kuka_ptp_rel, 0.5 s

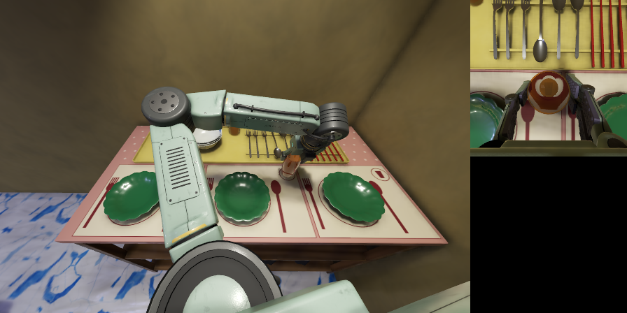R joints -13 108 83 123 -85 -89 83, 570 -329 97, 39 -10 -91, -24 -97 0, 62. Torso joints 584. Base. Head -14 47. Camera 234 -19 533, 66 -17 -73, -24 -97 0

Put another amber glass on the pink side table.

PTP_REL {A1 0.39, A2 -0.17, A3 0.73, A4 0.05, A5 0.56, A6 -0.03, A7 -0.26}
GRIP(79.8)
